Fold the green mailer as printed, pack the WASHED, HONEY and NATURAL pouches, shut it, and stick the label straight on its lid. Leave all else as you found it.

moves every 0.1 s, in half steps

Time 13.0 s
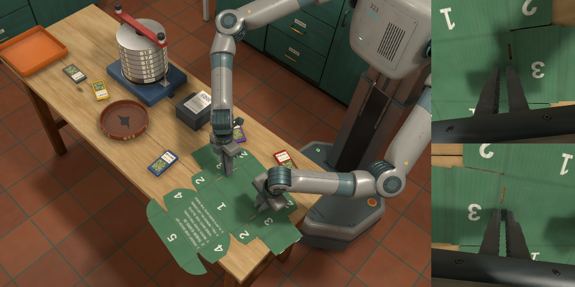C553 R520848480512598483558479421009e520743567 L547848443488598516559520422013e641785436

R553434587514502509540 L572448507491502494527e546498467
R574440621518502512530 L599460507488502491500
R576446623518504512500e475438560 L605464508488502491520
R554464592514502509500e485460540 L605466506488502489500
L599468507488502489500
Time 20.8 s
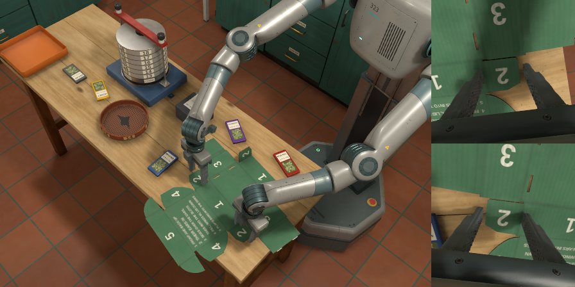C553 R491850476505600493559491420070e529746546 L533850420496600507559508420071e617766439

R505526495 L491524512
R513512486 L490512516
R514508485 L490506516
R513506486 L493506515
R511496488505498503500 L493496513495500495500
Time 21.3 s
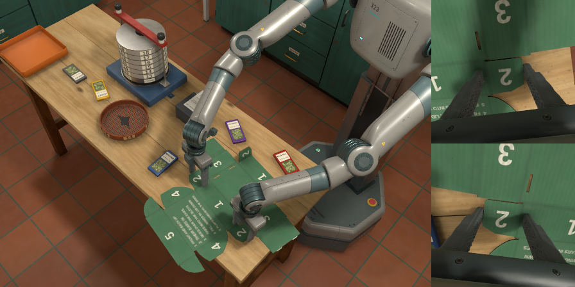C553 R492851475504600495559494419070e532748543 L532851421496600505560506420071e613765442

R513484488514498511500 L495484513486502489500
R513468486519500514500 L490466516481502486500
R518456481517500514500 L489456522482502488500
R518466483 L489464522489500494500
hold
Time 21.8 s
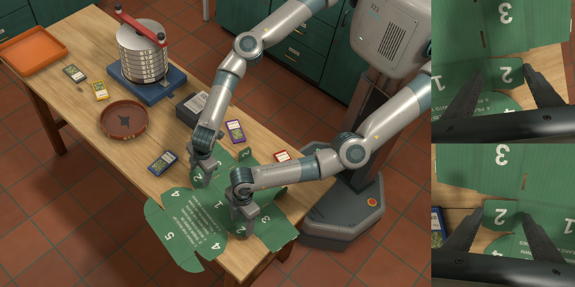C553 R493845473494600508559510420071e533743537 L531845423506599492559490420072e608761446

R507510497493498496500 L499508506505500505500
R501528506488498491500 L507526497514500509500
R497538512479500483500e491524533 L510538492523502517500
R495538511474500480500 L510538490526500520500
R501524504477500485500 L504526499521500517500
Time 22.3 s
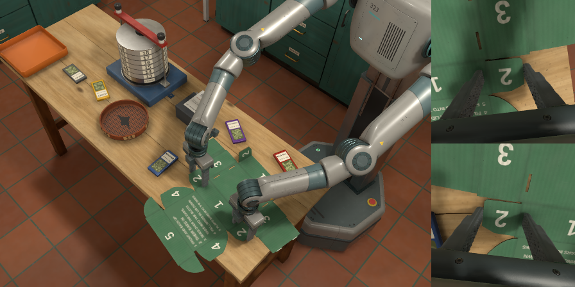C553 R492850475503600496559495420070e532746542 L532851421498600503560504420071e613764443

R507508497 L498508508512500509500
R510486492493500494500 L495486513507500506500
R511472488493500494490 L493470513507500506490
R516452481490500492500 L488452520510500508500e515496477
R527440471486500491482 L479442532514500511484
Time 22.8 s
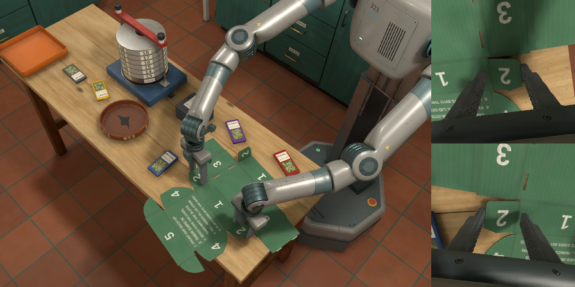C553 R491847475506599491559489420062e528745547 L532847421494599508560510420063e616766439

R538442457482498488500 L469444547518502512500
R547456445481498486484 L463458557519502514484
R540476447481500484500 L464474554519500514500
R545492444479500483500 L463490557521500515500
R546516447481500486500 L463514557519500514500
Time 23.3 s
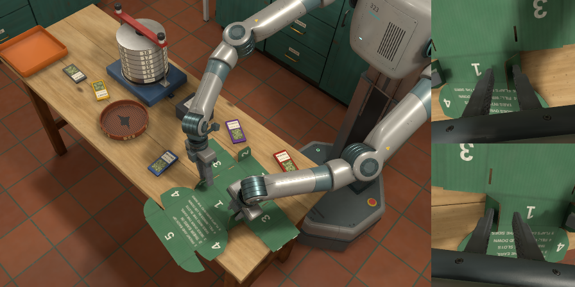C553 R500838464516596479557473422033e526743549 L524838432484596521557526422033e617766439

R539534453482500488500 L464534552516500512500
R531550460 L472552543510500508500
R523558470495500497497 L481558531505500505497
R516546483 L490546516
R508520493 L496520507
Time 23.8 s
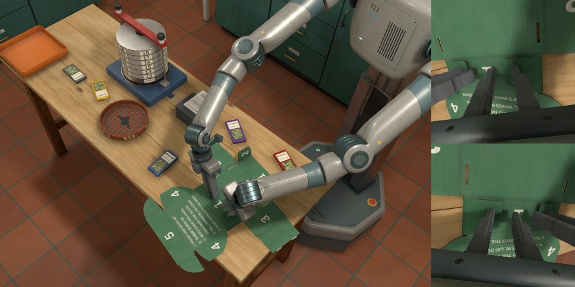C553 R506847456522593471555464425030e534752541 L518848440479593529555536425030e611765446

R507476497505500505500e488476499 L499476506495500497500
R507440497510500508500e467446511 L499438506490500492500
R495408511514500511500e450424524 L510408492484500488500
R480400535516500512500e450420532 L527400469482500488500
R462424561516500512500 L545424444482500488500
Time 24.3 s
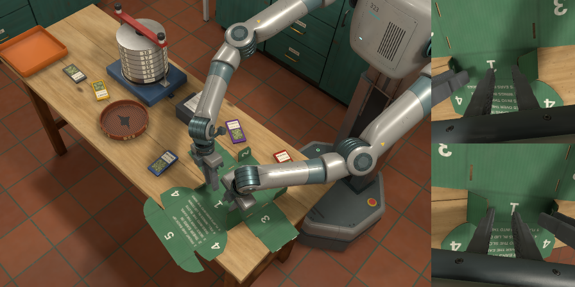C553 R504833458515597479558475422030e528741545 L520833438485597520557525422030e613764443

R448456581518500512512 L559456425484500488512
R457486601516500510500 L583486428486500489500
R475504613514500509514e461478584 L603504442488500489521
R496518622511500506500e461482596 L615518460490500490500
R504526622509500506517 L616528466492500492516
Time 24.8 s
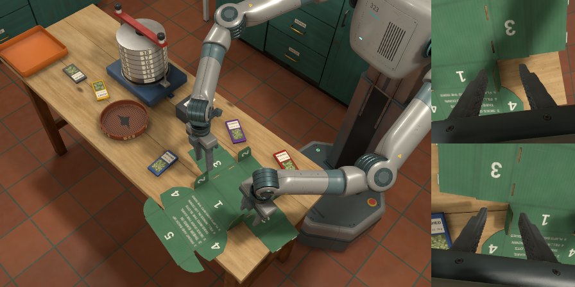C553 R497831481507599490559488420070e518733561 L539831425492599510559512420071e626768431

R507538618507500504500 L613540469493500494500e597540458
R506548612505500503517 L609550470495500495517
R507556610505500503500 L608556472497500495500
R508556604 L602556475497500495500
R506542575504500501500 L573542483
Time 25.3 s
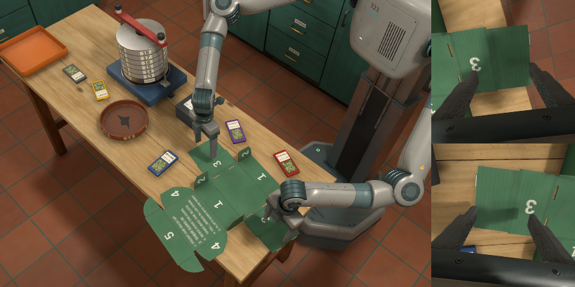C553 R498842505504600493559492420090e514734580 L562842419496600506559507420090e648777424

R506522540 L539522492
hold
R502502502 L502502498
hold
hold
hold
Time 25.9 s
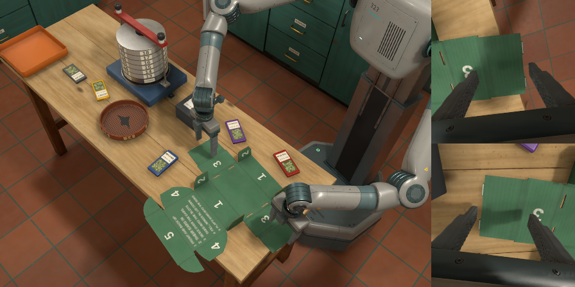C553 R498843507504600494559493420090e514735584 L565843418496600506559507420090e652778423

hold
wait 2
R500520500 L500524502505500505500
R500540500e506518481 L497546505508500508500
R502550500e509526479 L499556506
R503542497 L497544505
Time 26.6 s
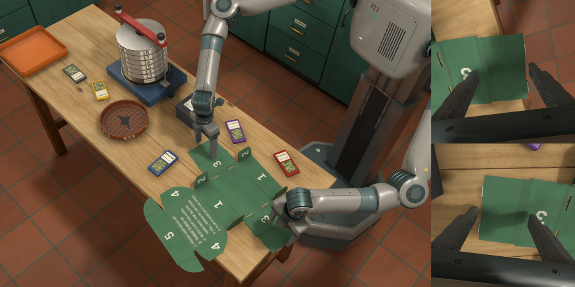C553 R498849507504600494559493420090e515738582 L564849418493599509559511420090e653781425

R508524492 L494524511
R511510486 L490512516
R511506486 L491504514500500500500
R511504486502498502500 L494500509498500498500
R513494486512498509500 L494490509486500489500
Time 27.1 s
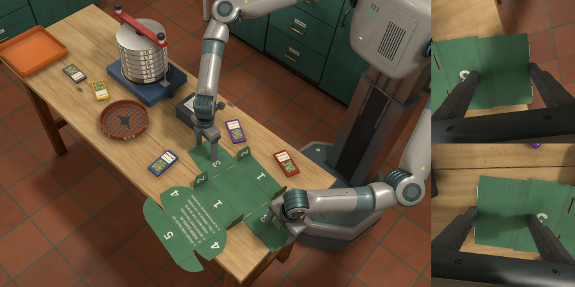C553 R498851507503600497559496419091e516739579 L563852420494599509559511420091e651781426

R514482485526498520500 L493478513470500479500
R519470480542498532500 L488468520454502467500
R522466474549498537500 L482466527449502462500
R520472474537498528500e532486380 L482474527461500473500
R515488479514498511500 L485488521484500490500
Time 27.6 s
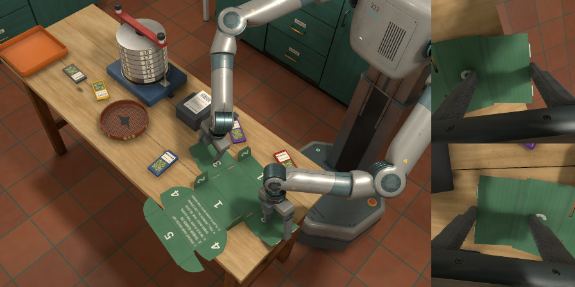C553 R500846505483596524557529423092e520735557 L562847421515597481558476422092e635777432

R506510493481498486500 L496510507519502514500
R499524506454498467500 L505524497546502533500
R495534511443498459500 L510534490559502541500
R495534511445500461500 L508534490553500540500
R500522500463500473500 L502520498531500525500
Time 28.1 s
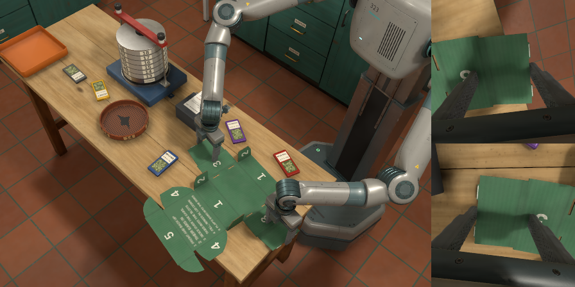C553 R499850506498600503559504420091e516738575 L563851420500600502559502420090e648781427

R506508493479500485500 L497504505510500510500
R508486490491500494500 L494482509
R511466488493500496500e494478509 L491464512500500500500e492486490
R516438481493500496500 L488436520503500503500
R522414474491498494490 L482414527509500506491
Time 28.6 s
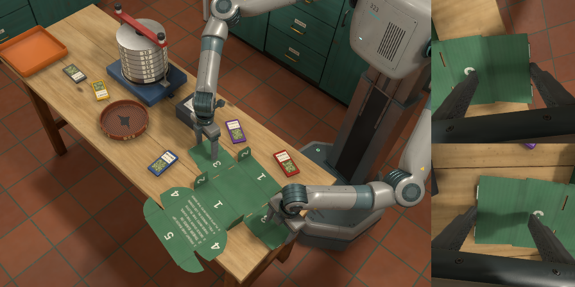C553 R499846506505600493559492419091e515737582 L563846420496600506560508420091e650780425

R530402466489498494500 L476404536510500508500
R534400458488500491477 L473402541510500508478
R539406453490500492500e491456502 L467406550510500508500
R540412447490500492484e493460492 L461412555510500508483
R549424437490500492500e497468477 L455424564510500508500
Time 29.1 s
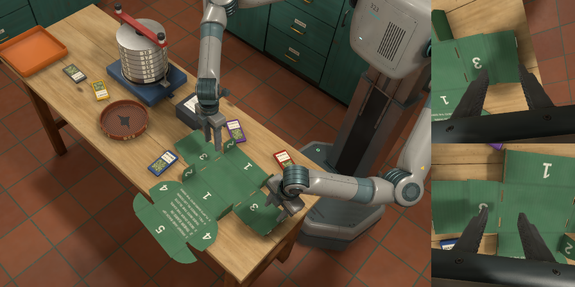C553 R506826497510599486558483421050e512727584 L556826429490599513559517421050e646776423

R557440428490500492482e501482467 L449440573511500506482
R563462419490500492500e505496456 L443462584513500507500
R565482416490500492496e509510449 L438482587512500509496
R566504414488500491500e513522441 L438504589510500508500
R561516419490500492500 L441516583508500508500
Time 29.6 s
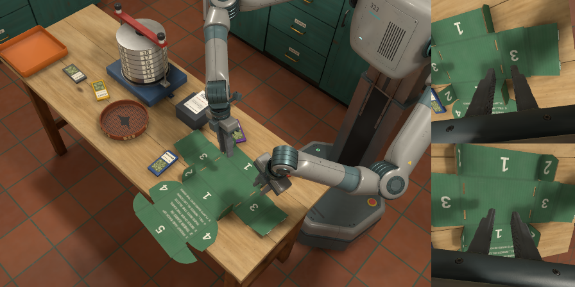C553 R519817479516596479557473422028e513726575 L543818446484596522558527423028e636776430

R543518444 L461516559507500506500
R520508476 L484508525503500503500
R490496516500500502500 L514496483498500500500
R467486548503500505505 L537486453495500497505
R452480569505500505500 L549480435495500497500
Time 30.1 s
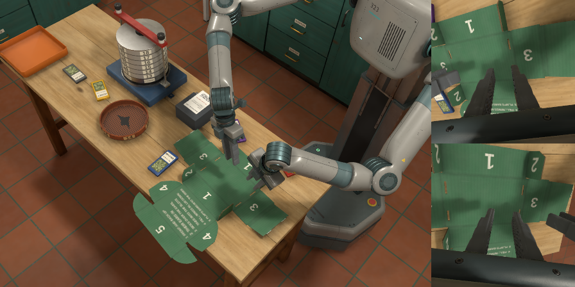C553 R521819475517596477557471423033e514727572 L540819450483596523557529423033e634776433

R449478575505500503507 L555478428495500497507
R449478575503500503500e487476559 L555478428
R458480571501500504500 L557480437496500499500
R502492566499500516500 L563492481487500505500
R551506558496502528505 L571506530475500513506
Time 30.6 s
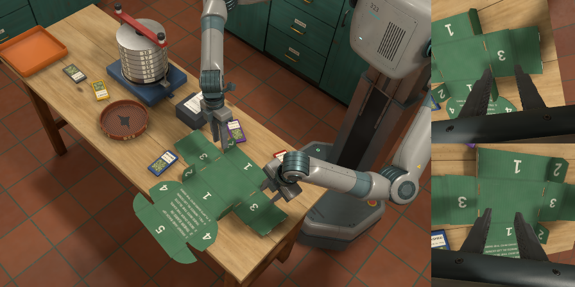C553 R512814491513597478558475422040e511723586 L552814436483597519558525422040e644775424

R591518553493502540500 L579520570465498519500
R602526547491502543507 L577528580460496522506
R600540538490504545500 L568544580458496522500
R592556530490506547508 L557558576456494523508
R582570520489508551500 L546572571456492525500
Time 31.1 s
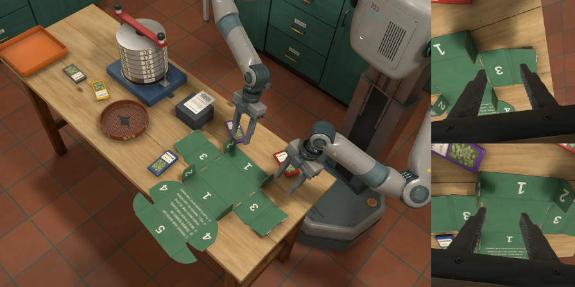C553 R531822501481595474562491422060e512727591 L567822452468594489557510418060e662788429

R573572514487508550500e532614437 L539574566458492526500
R550550505488506536500 L527552545469494518500
R526524502 L513526523
R506506499
hold
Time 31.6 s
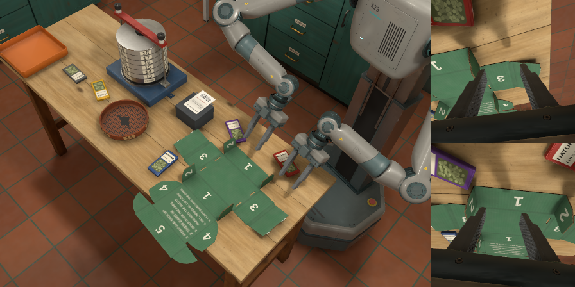C553 R541831503458585469560500420060e517743583 L572831461459586469560500420060e669797438

hold
R459492511505496489503 L462488496517498489506
R415486524509492477507 L423476487531498478515e404466491
R376478532513488468500 L399468466545496471500
R370478535512486464506 L410474446548498467508
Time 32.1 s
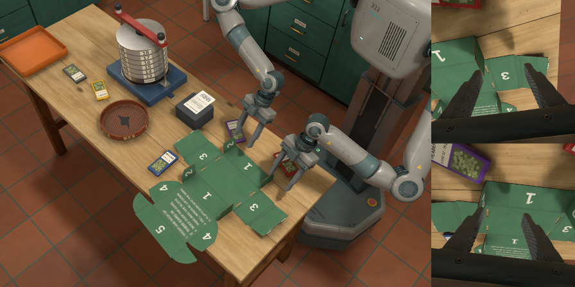C553 R530830506469591472563497422067e513733592 L562829458468593482561505421075e656792437

R370478531512488464500 L441482415543498472500
R371480527512492466508 L472494394538500477507
R368488522514494466500 L491514383533500481500
R367500520515496467508 L500538387528500484500
R375514518514498466500 L504568417520500492500
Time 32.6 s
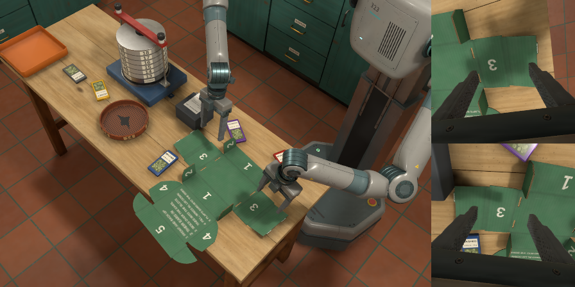C553 R500826512496598480565488425089e511719599 L554829437486599510564516425090e646781429

R387528519513498470500 L509592449513500499500
R416560519507498475500 L511584478
R447594517501498484500 L508552492502500502500
R479612512498500491500e518584455 L500536500
R497602503 L494544507
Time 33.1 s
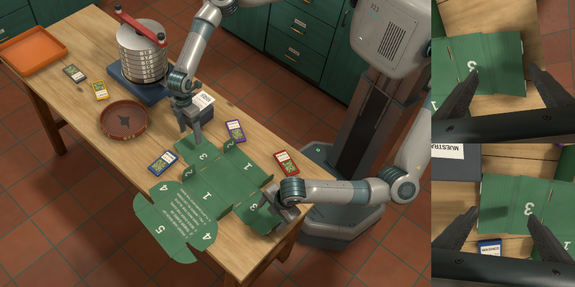C553 R483840515514598484563479426089e513733589 L555843430487598516563521426090e648783429

R510568492 L493546515
R516534483 L488530520
R518502481 L488502520
R516478483 L488478518
R518460483 L486460519502500502500
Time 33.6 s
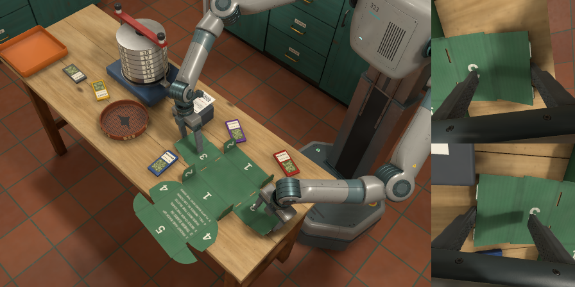C553 R484848513513598484563479425090e515737585 L553848432487598515564520426091e646784432

R521450478497500497495 L483448523503500503494
R526438475 L480438526
R529428471497498497486e490456508 L477426530503500503487
R531422470497498497500e489450504 L474420533503502503500
R534420466497500497487 L472420537503500503487
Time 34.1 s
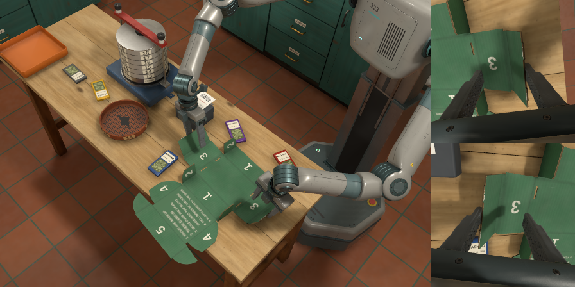C553 R489834507514597483563478426072e512728587 L548834438486598517563522426072e642781432

R537426461 L468426542503500503500
R541432454498500498486 L461432549503500503485
R546444447498498498500 L457442556
R552454440497498497484 L452454559502500502485
R557470437497500497500e502486462 L447472564503500503500
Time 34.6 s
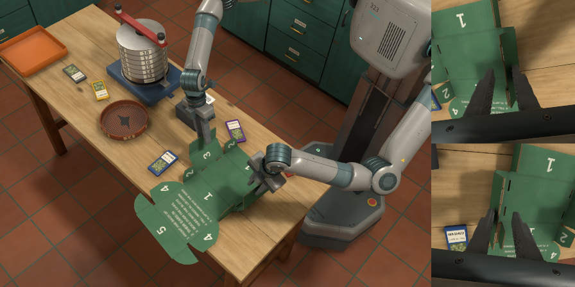C553 R498820497516597481563476426029e511721584 L540820448484597519563524426030e632777435

R560486433495500495500e504494452 L444486570505500505500
R562502430493500494500 L443502572507500506500
R562514432493500494500 L446514570507500506500
R548516449495500495500 L458516554505500505500
R527510471
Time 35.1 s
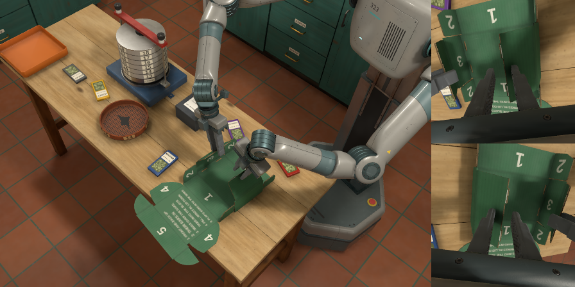C553 R509819484519596478562471427029e513722575 L528819462482596522562529427029e622776444

R496498507500500500500 L509498496500500502500
R473486539502500502504 L538486465497500497504e524498466
R457480564503500505500 L557480443495500497500e537496451
R449478573505500505507 L563478434495500495507
R447478572 L563480434
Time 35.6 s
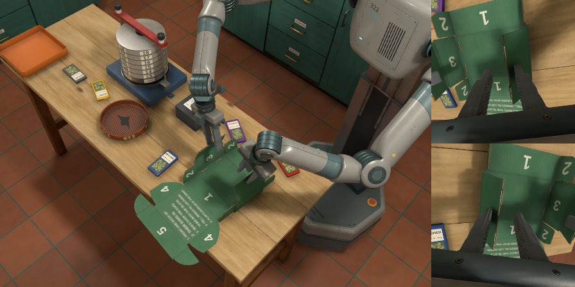C553 R505817490517596479562473427040e512720581 L534817456482596520562527427040e627776438

R447480572e494480548 L561480436498500498500
R479488567500502510500e495474562 L562490468491500502500
R526500561495502523500e496466575 L564500516479500510500
R571512552491502533505e498470575 L565514557468498514506
R588518548490502537500e500472557 L565520576464498517500
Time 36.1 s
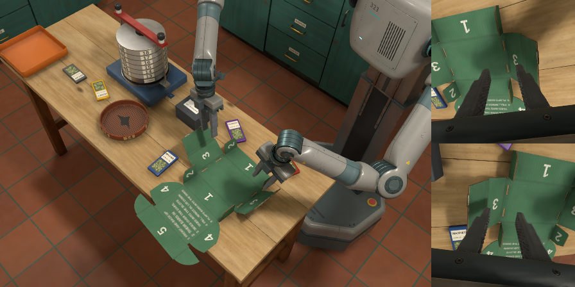C553 R503816504506597478564479426045e510714596 L547815453479597510562521424046e640781433

R591524544490502537507e501488541 L560526574464496517506
R582536536490502537500e503518525 L550538570464496517500
R576548529488504538508e507568524 L543550565464494517508
R571560522487506542500e513612515 L537560563461494518500
R568568519484508546500e520634500 L533570563459492520500
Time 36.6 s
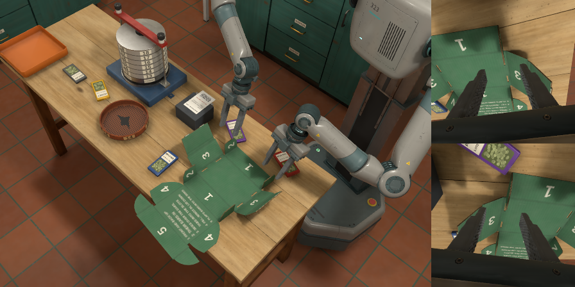C553 R520824513477593471567493426060e511721603 L558824468467592482563507423060e649792440

R553554511486508538500 L526558551466494517500
R530530502 L516536530479496510500
R511508498495502511500
hold
hold
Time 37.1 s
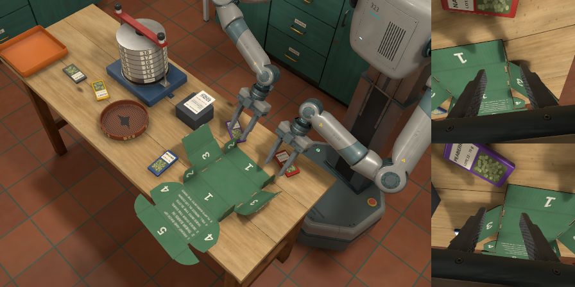C553 R527831514461586466565500424060e514736601 L561831474461586467565500424060e652797447

R500506500500500500490 L502504500500500500490
R495528493495500505500 L495526493495500505500
R487554483492500510489 L489552485490500510490
R482572478489498514500 L486574481487500514500
R482572478489498514500e521562488 L484574478488498516500
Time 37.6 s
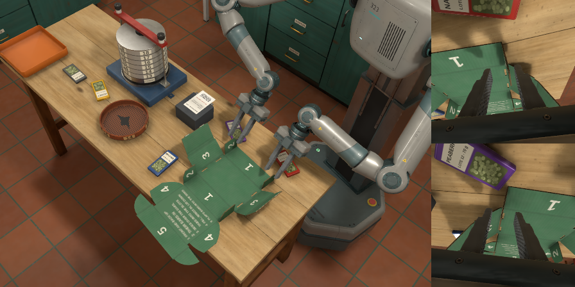C553 R525838512457582463565500424039e516743601 L559838472458582463565499424040e655799448

R489550485490498510500e515540489 L491552486
R495526493495500505461e507520495 L497526493496500507460
Re502506498
L502502500
hold
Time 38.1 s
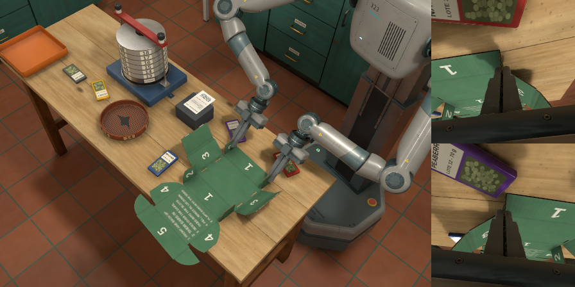C553 R523845510453579460565500424001e518748600 L558845470454579460566500425002e658800448

R505500497502498498500 L500500498503500497500
R508496490514500483500 L505496489514502483500
R515490479528502467500 L507490475528504467500e469470465
R519488471536504455500 L510488463538504455500e457458454
R519488467542504450500e483438417 L511486459542504450500
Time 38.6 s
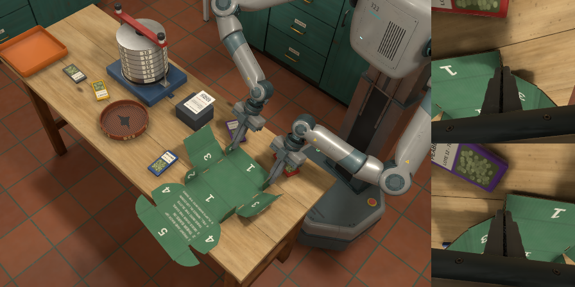C553 R524843506469591475563500423002e515740592 L559843466469591474564500423002e653796444

R519490467542504448500e493456419 L513488460542504448500
R519492469542504448500 L512490462542504448500
R517496469542504448500 L511494459542504446500
R515498467542504448500 L509496459543506444500e419442485
R515502467540504449500 L509500459541506443500e411424478
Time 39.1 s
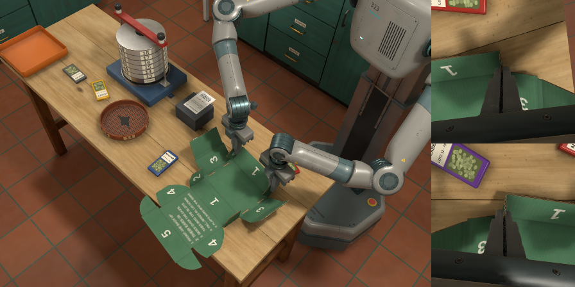C553 R528840499507600506561500420001e515733572 L560840457506600505561501421002e640785438

R513506468537504451500 L509504461538506447500e404412479
R512508472530504457500 L509504467533504454500e416422492
R510510482518502473500 L509506477
L508506490509500486524
hold
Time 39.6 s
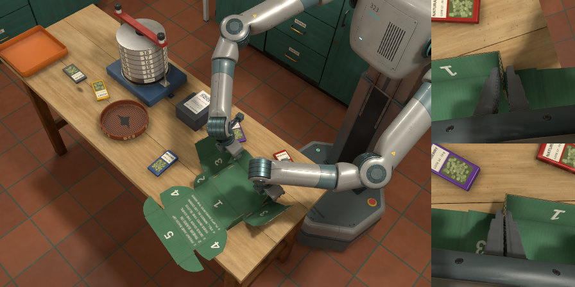C553 R529839494530592523559501420001e523739554 L561840452529593523560501420014e625772435

hold
hold
R503510503 L496488499498502502504e495486493
L487450495498508508500e493458466
L482424498498518518500e506444444
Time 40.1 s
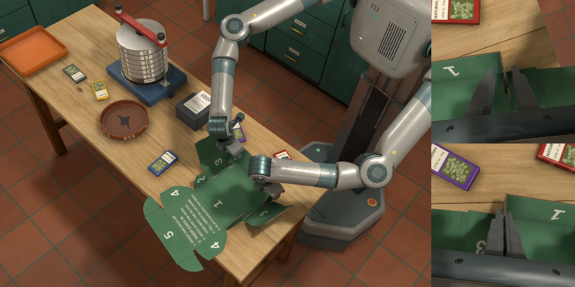C553 R529839494530593523559501419001e523739554 L559836452528594521557501418030e625770434

L491432514499532534500e539466435
L506460536498546547504
L519480553497556559500
L523488564498562565500
L524492569498564567500
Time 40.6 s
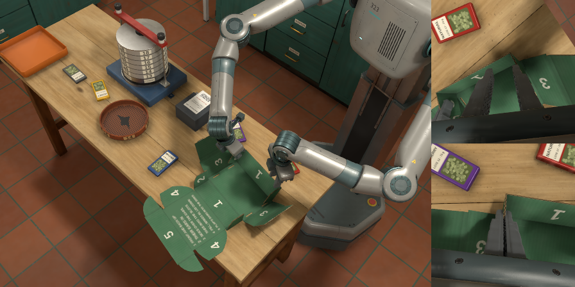C553 R529839494530593522559501419001e523739554 L561828461496599513520514403034e639769421

L522494570498566567503
L512496566494566564500
L501502562488568563500
L486508556482568562500
L477512550477568560500
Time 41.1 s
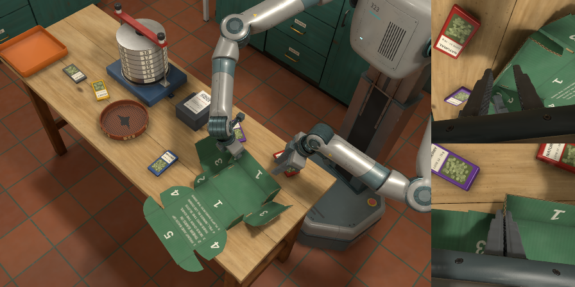C553 R529839494530593522559501419001e523739554 L561828474458589517465501406037e659775417

L467516546475568558500
L464520543471568557503
L457524546471568559500
L452530549471564557500e505506503
L440546550476552546500e478514518
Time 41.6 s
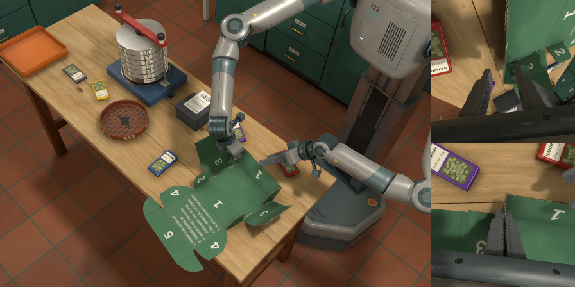C553 R529839494530593522559501419001e523739554 L552832484434570528432461438040e666778417

L428560548483536533494e452520534
L428564542
L440556530496508507500
L463536519
hold
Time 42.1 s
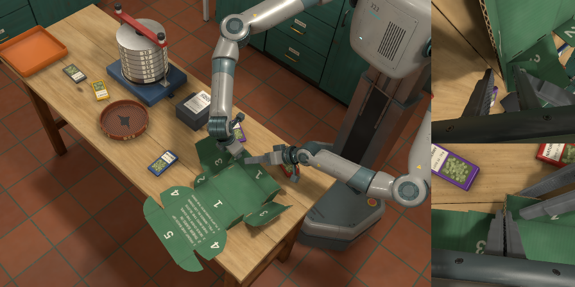C553 R529839494530593522559501419001e523739554 L540843492431564532430450449034e656781424

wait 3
L500502500500500500466
hold
hold
L502500500
hold
hold
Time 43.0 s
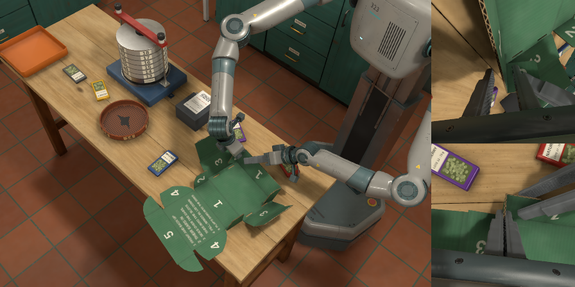C553 R529839494530593522559501419001e523739554 L539843492431564532430450449019e655782425

hold
hold
R502510502498500502524
hold
hold
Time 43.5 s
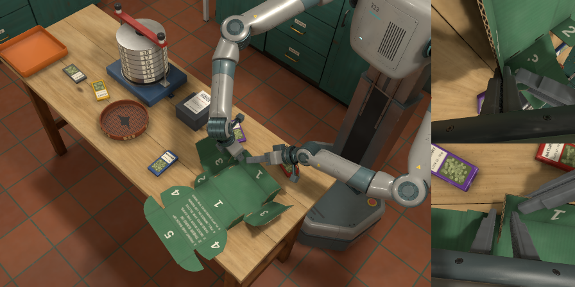C553 R530840494531592523559500419025e523740554 L539843491429563532431449449002e656782425

R499502504
R498494502498498502500
R485460493496496501500
R467424481489490502506 L502506500503500495500
R451412473471472502500 L498506498509500486500
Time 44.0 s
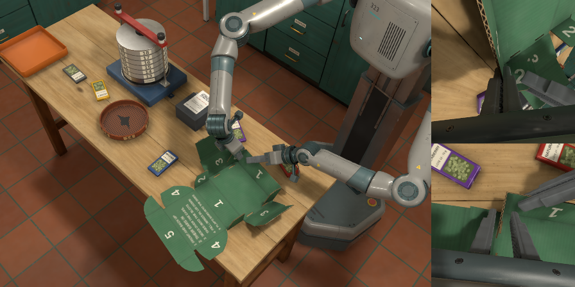C553 R528837493530593521560499420025e521736555 L539843491430564532431449449002e656782425

R441424471453452502512 L497504497518500473500
R439448470440436501500 L493506494524500464500
R439464470440428503515 L492506492527500461500
R442478467449422507500e489496541 L492508492525498460500
R445488463458416513522e496498507 L492512490525498460500
